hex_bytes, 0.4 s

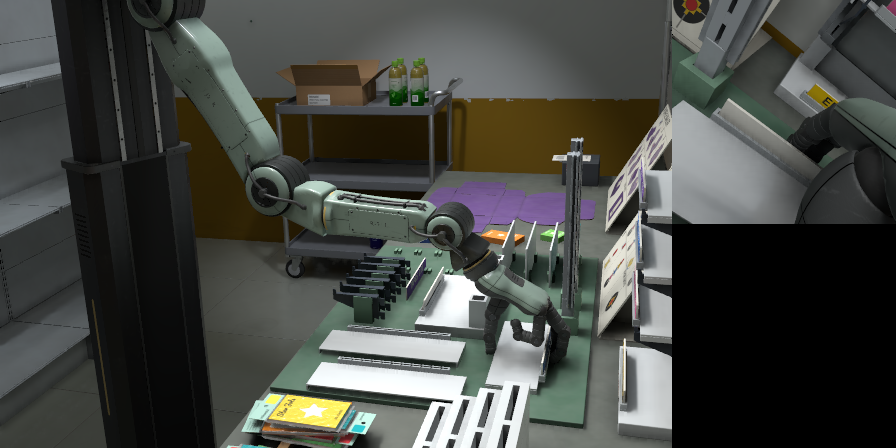R 301 677 1370, 1 100 0, 95 -1 -31, 92, tips 20 1 148, 31 111 150, 8 112 150, -13 49 80. Base. Camera 705, -1 30 95, 100 5 0

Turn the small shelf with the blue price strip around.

80080080080080080059780D8D980C7F579F80D80180A7FF8008007CC800800800
